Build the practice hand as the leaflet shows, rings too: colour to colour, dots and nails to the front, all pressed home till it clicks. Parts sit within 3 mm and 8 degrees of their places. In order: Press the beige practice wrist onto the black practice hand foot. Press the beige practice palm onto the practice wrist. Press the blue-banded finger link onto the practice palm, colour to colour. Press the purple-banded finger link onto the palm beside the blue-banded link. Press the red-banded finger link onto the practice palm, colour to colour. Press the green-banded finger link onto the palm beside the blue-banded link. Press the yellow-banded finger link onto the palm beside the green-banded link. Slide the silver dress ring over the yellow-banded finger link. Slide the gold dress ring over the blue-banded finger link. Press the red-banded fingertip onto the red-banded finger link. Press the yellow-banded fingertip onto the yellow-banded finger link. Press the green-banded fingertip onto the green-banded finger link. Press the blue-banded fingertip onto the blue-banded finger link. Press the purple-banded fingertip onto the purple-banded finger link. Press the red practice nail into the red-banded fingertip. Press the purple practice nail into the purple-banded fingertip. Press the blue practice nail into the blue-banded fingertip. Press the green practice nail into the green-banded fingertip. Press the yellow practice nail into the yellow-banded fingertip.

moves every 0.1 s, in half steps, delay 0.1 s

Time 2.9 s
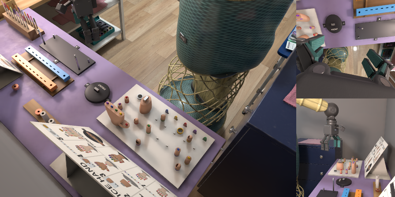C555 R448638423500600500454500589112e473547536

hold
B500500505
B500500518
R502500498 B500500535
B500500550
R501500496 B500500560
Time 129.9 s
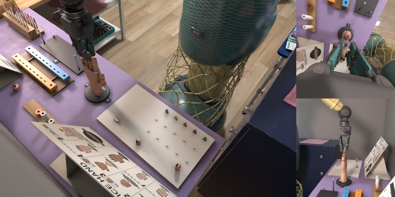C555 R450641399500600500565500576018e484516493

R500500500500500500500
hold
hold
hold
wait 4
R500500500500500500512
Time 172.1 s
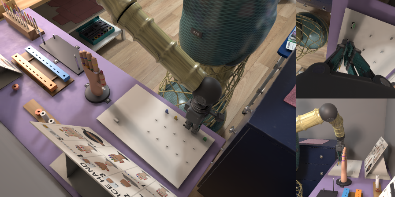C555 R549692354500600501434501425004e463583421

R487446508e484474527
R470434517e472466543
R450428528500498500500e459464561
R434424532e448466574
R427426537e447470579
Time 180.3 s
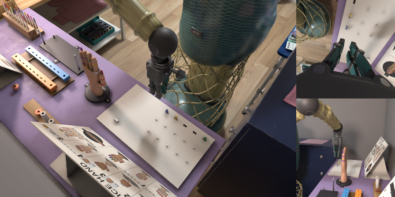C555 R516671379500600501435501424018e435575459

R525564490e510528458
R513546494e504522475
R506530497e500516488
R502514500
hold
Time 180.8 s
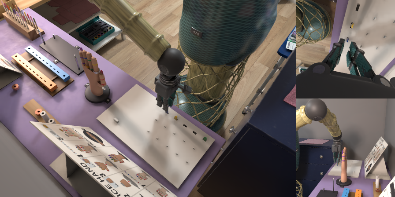C555 R522686376500600501435501424018e438581449

hold
R500500500
hold
R500506500
R500512500
R500520500
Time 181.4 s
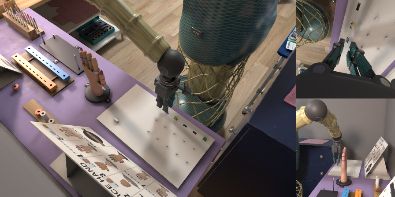C555 R522688376500600501435501424018e438582448

R500524500
R500520500
R502512500
R502506500
hold
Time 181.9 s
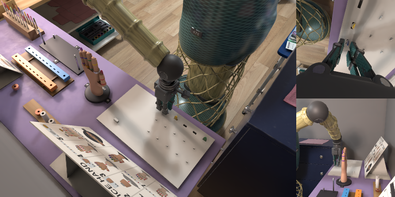C555 R522692376500600501435501424018e438584447

hold
hold
R500498500500500500482
hold
hold
hold
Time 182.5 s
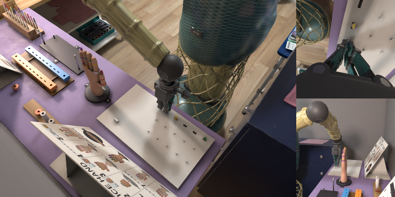C555 R522692376500600501435501424004e438584447

R500494500e496502503
R500480500e495496509
R498458500e498482516
R494434503e498468529
R483418509e491462546
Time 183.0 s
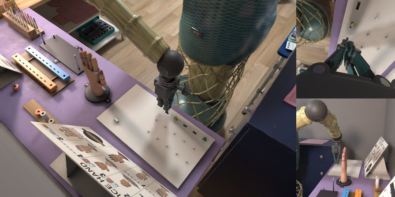C555 R522686376500600500435501424004e438582449

R466410513e483462561
R452408517500500500500e478466572
R440410521e475472579
R433420524e474480581
R427426525e474484583
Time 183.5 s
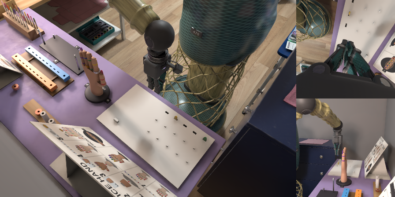C555 R510662381501600500435500424004e433573466

R421430528e474490585
R418434531e478494582
R416438531e478500582
R412442531e480504580
R410448532e481506578
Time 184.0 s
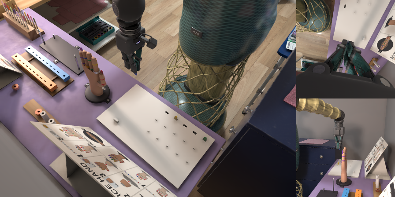C555 R488644389501600500435500424004e426571489

R408452532e485508573
R406456532502498502500e486512571
R404458535e488514569
R406464534e489516562
R412472531500500502500e490516556
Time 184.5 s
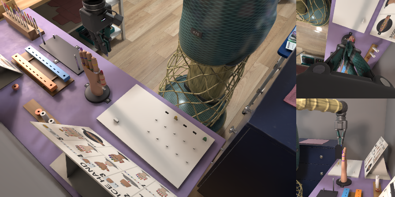C555 R463631398501600500436501423004e422574510

R423484526e491516546
R437496522e493516533
R458508514
R479516507
R492516501
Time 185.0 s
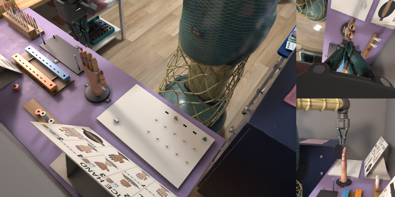C555 R446629404501600500436501423004e419578521

hold
hold
hold
R502508500
R502516498
R499516496
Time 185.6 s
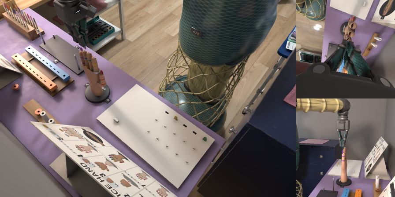C555 R446631404500600500436500423004e419579522

R497512496
R498508498
R500506498
R502506500
R502508500
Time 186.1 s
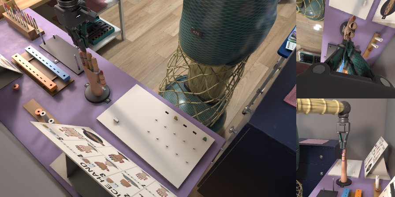C555 R445635404500600500436501423004e419580521

hold
hold
hold
R500506500
R500514500
R500518500
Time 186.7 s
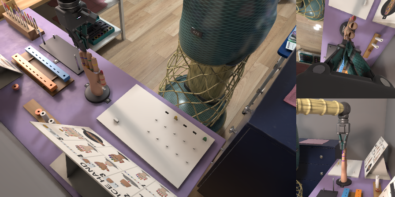C555 R446636404500600500436500423004e418581521

R500522498e493514497
R500522498
R500520498
R500514498
R500506498
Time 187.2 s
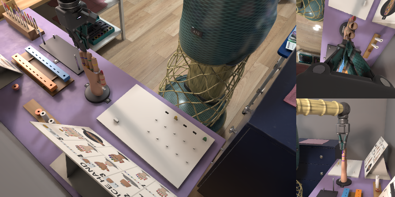C555 R446636404501600499436500423004e418582521

R500502500
R500498500
hold
hold
R500498500500500500512
hold
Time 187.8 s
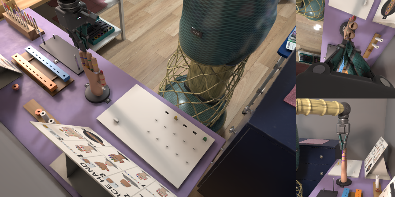C555 R446636404500600500436501423004e418581521

hold
hold
R502492500
R502480500
R508470497
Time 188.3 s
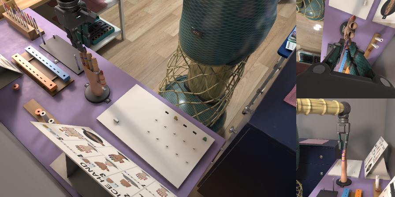C555 R445635404500600500436501423018e418581521

R519468491
R536472481
R556484467e510480458
R575496458e510480444
R588508452e514476431
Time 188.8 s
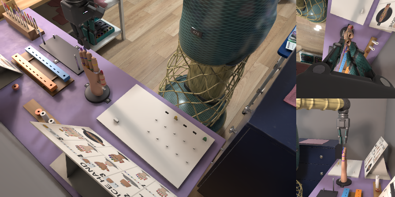C555 R455628399500600500436500423018e421576516

R594516452e517476427
R596524451e519480422
R594526450e520482420
R592528450e524484420
R592532452e526488417
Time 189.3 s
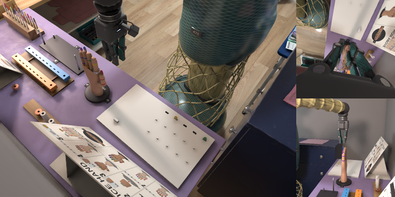C555 R480634386500600501436500423018e426569495

R592536452e528490417
R590538452e532492416
R588538452e534496416
R588538452e538498413
R590540452498502498500e542500413
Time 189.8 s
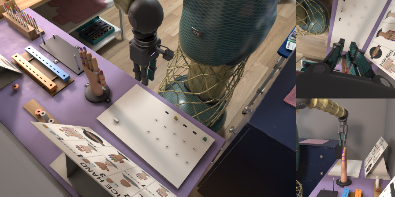C555 R504644373500600501436501423018e434567472

R588544452e544504415
R588544454e548508414
R586546455e550510416
R584546453e552514417
R586550453e556518417
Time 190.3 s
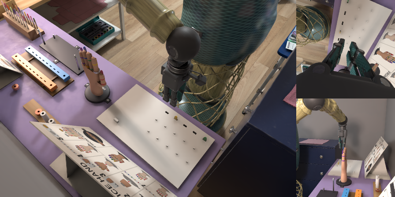C555 R528656361500600501435501424018e447567448

R584552455e559520420
R583554457e559524422
R580556456e562526426
R577560458e562532428
R571562461e557536435
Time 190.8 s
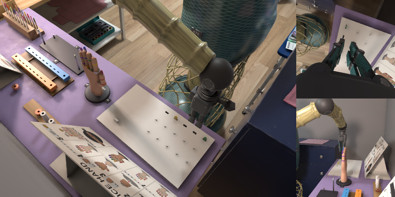C555 R551670349500600501435501424018e464573426

R560558467e550534444
R545554475e540530458
R528544484e526524472
R513534490e513520482
R503522495e505512491
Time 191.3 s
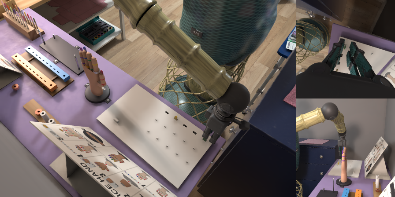C555 R564685342500600501435501424018e476582413

Re502504498
hold
hold
hold
R500506500
R500512500
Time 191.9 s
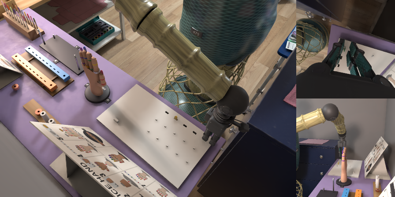C555 R564687342501600500435500424018e477583412

R500520500
R500524500
R500520502e503514491
R500512502e499512494
R500506500
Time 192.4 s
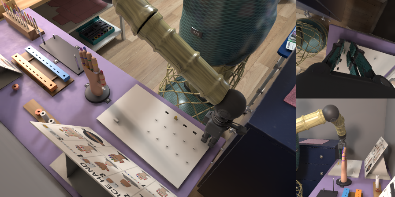C555 R564691341501600500435500424018e477585410

R500502500
hold
hold
R500500500500502500482
hold
hold
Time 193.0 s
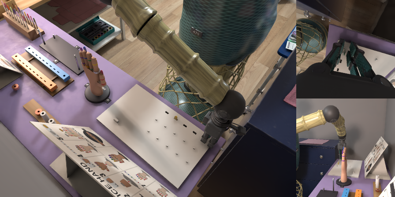C555 R564692342501600500435501424018e477586410

hold
R500496500
R500486500
R500474502
R493458505e490480516
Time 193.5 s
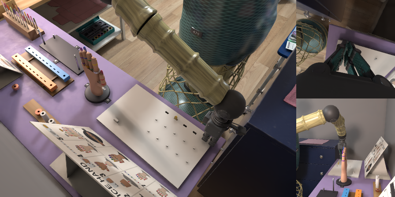C555 R563691341501600500434500425004e477585411

R483446509e481476523
R462438518e467470537
R444434529e453464552
R431436537e442466561
R425438538502498500500e441468565
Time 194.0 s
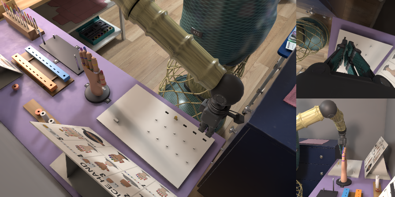C555 R556677345501600500434500424004e470577419

R423444540e441474567
R421446540e442476571
R417448543e443480575
R415450543e445484577
R415452543e447486579
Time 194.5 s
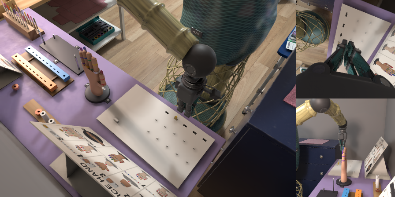C555 R535661356501600500435500424004e453570439

R415454543e449488580
R415456543e453492580
R413456543e456494581
R413458543e458498581
R413460543e462500581
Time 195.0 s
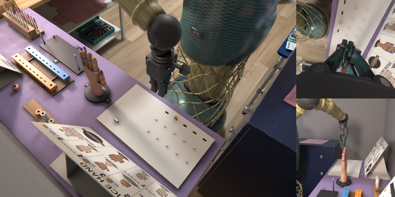C555 R512649368501600500435501424004e439567462

R413460543e464502582
R413460543e468504582
R411462544e469506579
R411464544502498502500e473508579
R411466544e475510577
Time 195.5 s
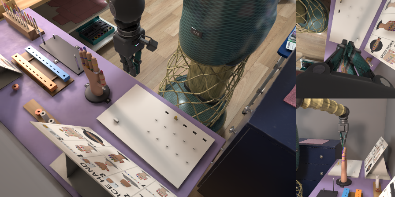C555 R488638380501600500435501424004e429568484

R411466544e479512574
R413468543e480512572
R421476540e485514563
R432482532500500502500e488514552
R447490526e492512540
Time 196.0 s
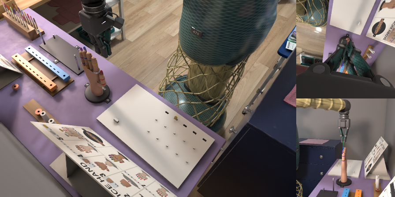C555 R465629392501600500436501423004e423572505

R466500515e493510523
R483508507
R494508501
hold
hold
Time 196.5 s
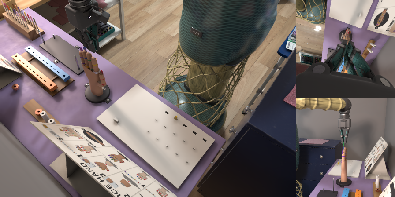C555 R457629395500600500436500423004e421574511

R500508500
R500518500
R500518498
R497512496
R499506496
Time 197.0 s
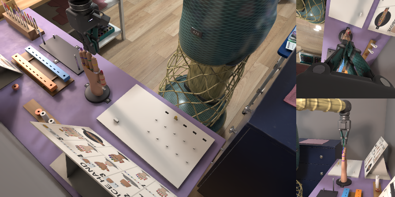C555 R456632395500600500436500423004e421575511

R500506498
R500506498
R502506500
R502504500
hold
